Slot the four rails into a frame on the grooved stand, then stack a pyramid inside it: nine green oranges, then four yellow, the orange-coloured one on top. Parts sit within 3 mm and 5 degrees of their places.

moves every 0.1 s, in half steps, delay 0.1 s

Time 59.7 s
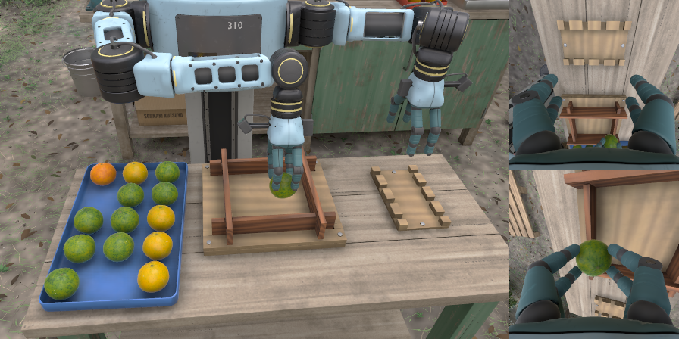C541 R520639409502595470490530595036t519474630i519526631m481527631r481474630e440590425 L584622430500600500511500401099t519558631i519442631m481442631r481558631e607591499

R541580511
R520566502
R507554497
R503538497
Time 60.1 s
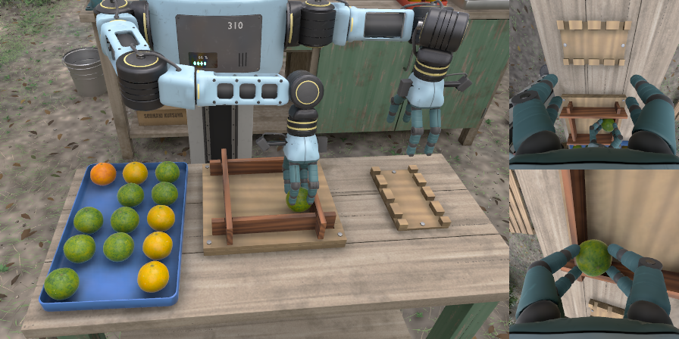C541 R528652411503595468490533594036t519474630i519526631m481527631r481474630e449596429 L584622430500600500511500401099t519558631i519442631m481442631r481558631e607591499

hold
hold
hold
hold
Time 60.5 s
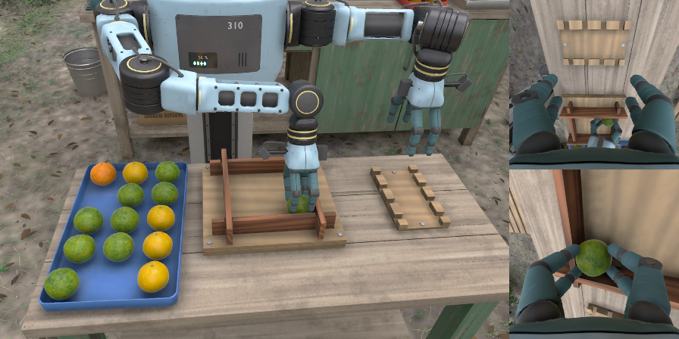C541 R528655410504595468490533594036t519474630i519526631m481527631r481474630e450597429 L584622430500600500511500401099t519558631i519442631m481442631r481558631e607591499

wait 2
Rt500503500i500494499m500494499r500506499
R497494503t500499500i500499500m500499500r500499500
R497490505t500498500i500502500m500502500r500498500
R496484507t500496500i500504500m500504500r500496500
R490466510t500491500i500510500m500509500r500492500
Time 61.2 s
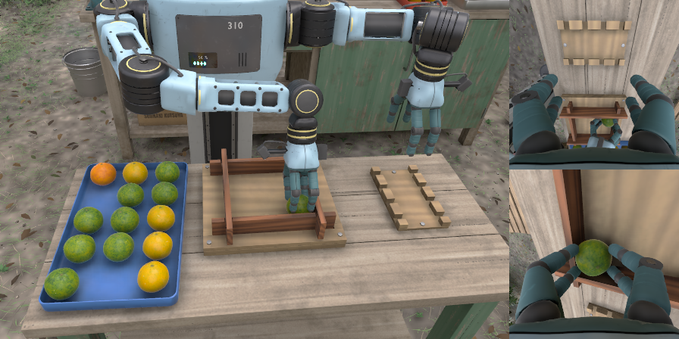C541 R528654411504595468490533594040t519472631i519528631m481528631r481471631e449597429 L584622430500600500511500401099t519558631i519442631m481442631r481558631e607591499

R477450509502500500500m500509500r500492500
R444446494504500501500m500506500
R408454473508500502500
R381468453510500500500i500501500
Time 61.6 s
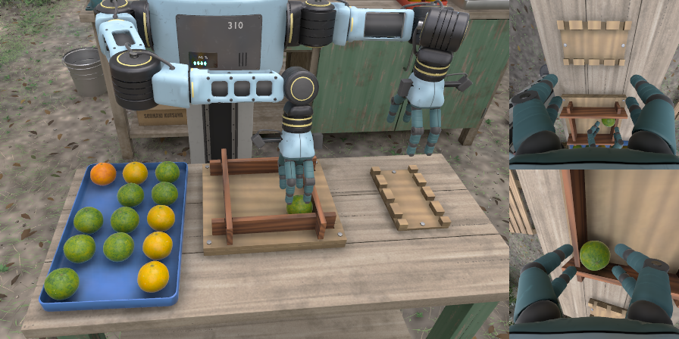C541 R523647411503595469490532594057t519464631i519537631m481536631r481464631e446594427 L584622430500600500511500401099t519558631i519442631m481442631r481558631e607591499

R365482444512500501500
R360492438512502503500
R358496436514502503500
R357498436514500503500
